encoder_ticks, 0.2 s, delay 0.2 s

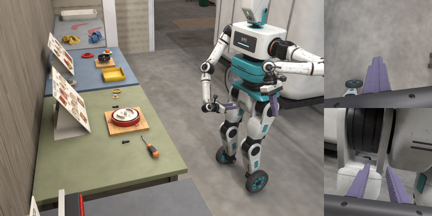R joints 35 6 -102 45 -67 100 39, 77 -85 697, -98 0 -19, 0 100 0, 38. L joints 85 89 -87 129 74 -106 138, 300 467 980, -6 37 -93, 99 17 0, 0. Torso joints 403. Base. Camera 1423 1316 1745, -40 -77 -50, -89 46 0
2445,2117,887,2564,1290,3190,2487,38,3015,3061,1061,3521,2894,847,3623,0,403,0,0,2048

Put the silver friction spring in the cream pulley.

2437,2126,884,2585,1287,3176,2496,38,3015,3061,1061,3521,2894,847,3623,0,403,0,0,2048
